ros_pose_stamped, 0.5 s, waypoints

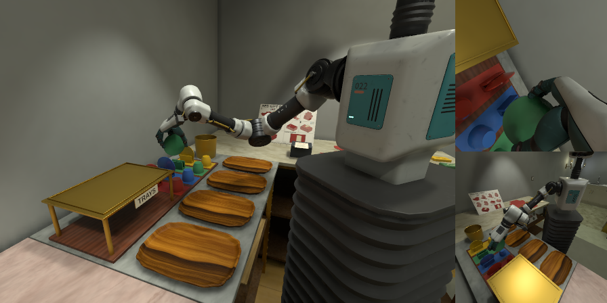R 444 -537 189, -21 -31 -93, 89 -46 -5, 83, tips 15 -2 125, 24 91 126, 6 101 125, -10 43 56, -22 42 51. Base. Camera 535 319 445, -34 -88 -32, -94 35 2
pose: {position: {x: 0.4442, y: -0.5367, z: 0.1888}, orientation: {x: 0.836, y: 0.515, z: -0.174, w: 0.078}}
gripper: {position: 0.0833}
thumb: {thumb_x: 0.0152, thumb_y: -0.0022, thumb_z: 0.1246}
index: {index_x: 0.0238, index_y: 0.0911, index_z: 0.1260}
middle: {middle_x: 0.0063, middle_y: 0.1010, middle_z: 0.1251}
ring: {ring_x: -0.0099, ring_y: 0.0430, ring_z: 0.0558}
little: {little_x: -0.0218, little_y: 0.0416, little_z: 0.0511}
base: {forward: 0.0000, left: 0.0000, turn_left: 0.000}

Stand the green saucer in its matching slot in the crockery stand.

pose: {position: {x: 0.4198, y: -0.6946, z: 0.1332}, orientation: {x: 0.822, y: 0.398, z: -0.353, w: 0.202}}
gripper: {position: 0.0684}
thumb: {thumb_x: 0.0151, thumb_y: 0.0167, thumb_z: 0.1255}
index: {index_x: 0.0219, index_y: 0.0881, index_z: 0.1270}
middle: {middle_x: 0.0064, middle_y: 0.0850, middle_z: 0.1251}
ring: {ring_x: -0.0100, ring_y: 0.0433, ring_z: 0.0556}
little: {little_x: -0.0211, little_y: 0.0407, little_z: 0.0519}
base: {forward: -0.0002, left: 0.0000, turn_left: 0.000}
